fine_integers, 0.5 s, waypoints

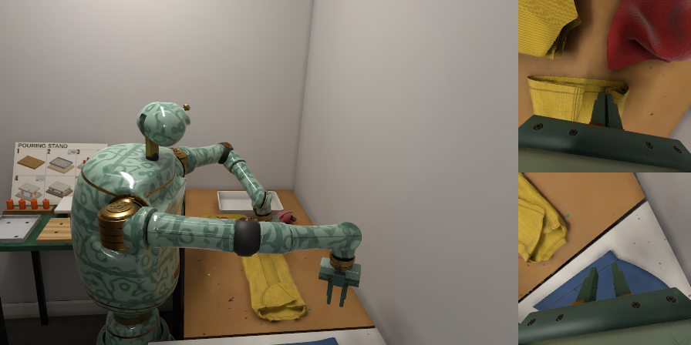R 651 -136 142, 0 0 -100, 98 -21 0, 25. L 446 330 33, 20 3 -98, 96 20 20, 2. Base. Camera 441 -1140 878, -3 94 -34, 100 6 7
65113,-13575,14191,24379,19798,33,2516,44645,32984,3312,18981,23243,2292,212,0,0,0

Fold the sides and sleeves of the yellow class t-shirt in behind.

65125,-13580,14171,24379,19800,32,2516,43343,33282,4097,18686,23020,2909,247,4,8,-1
